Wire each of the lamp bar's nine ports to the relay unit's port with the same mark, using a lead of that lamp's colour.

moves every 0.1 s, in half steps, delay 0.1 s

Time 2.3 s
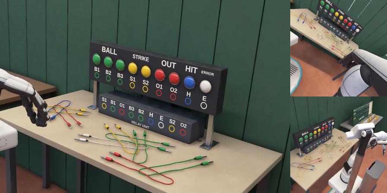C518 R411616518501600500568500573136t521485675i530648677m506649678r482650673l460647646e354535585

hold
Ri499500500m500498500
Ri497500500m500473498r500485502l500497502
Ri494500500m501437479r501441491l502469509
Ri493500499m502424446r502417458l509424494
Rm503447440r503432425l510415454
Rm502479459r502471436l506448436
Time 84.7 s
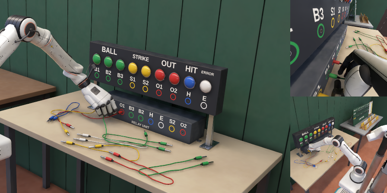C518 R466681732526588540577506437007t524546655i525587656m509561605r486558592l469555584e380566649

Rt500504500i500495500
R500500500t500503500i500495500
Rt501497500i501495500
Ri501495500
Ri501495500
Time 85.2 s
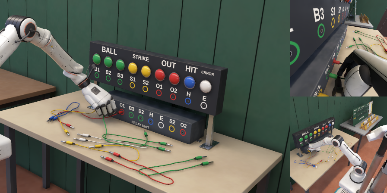C518 R466681732526588540577506437000t524549654i526580657m509561605r486557594l469555584e380567649

Rt500501500i500499499
Rt500508497i501494496m500501498r500500498l501500499
Rt501517493i502487491m500500496r500500496l501501497
R501498501t502517492i503485491m500500495r500500496l501501496
R504498504t502512495i502489495m500500495r500500496l501501496
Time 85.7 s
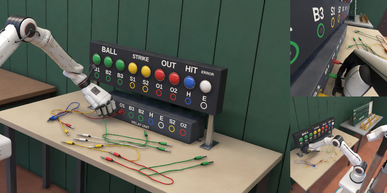C518 R466681732526588540577507437000t524552653i527575655m509562602r486557591l470556582e380567649

R507498507t502514494i502487494m500500495r500500496l501501496
R510496512t503517492i502484491m500500496r500500496
R512496514t504520490i504482490m500500496r499501496l500501497
R513496515t504523488i504480488m500500496r499501496l500501497
R512496514t505525487i505478486m500500496r500501496l500501497
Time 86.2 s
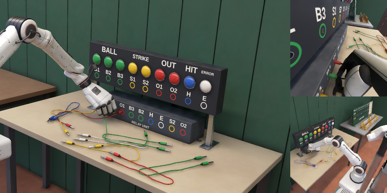C518 R467681733526588540577507436000t523553653i527574655m509562594r486558584l470558576e380568650

R512496514m500501496r500501496l500501497
R512496514
Rm500502498r499502498l500501498
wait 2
R509496508t505522488i504481488m500500501r500501500l500500501
R504498501t503510495i501494495m500501504r500498503l501499502
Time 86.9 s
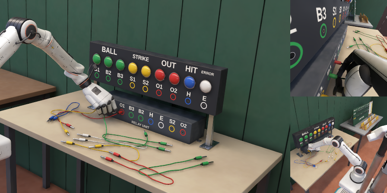C518 R467681733526588540576507436000t523553653i527574655m509564589r486560580l469560572e381569650

R503498500t502495501i499510501m500496510r500498507l501497506
R501498499t501490502i498516502m500498508r500498512l501497510
R501500496t501488502i497517502r500499510l501498508
R498500493t501490502i499509501m500500503l501499505
R491490483t500498500i499504501m500500503r500500502
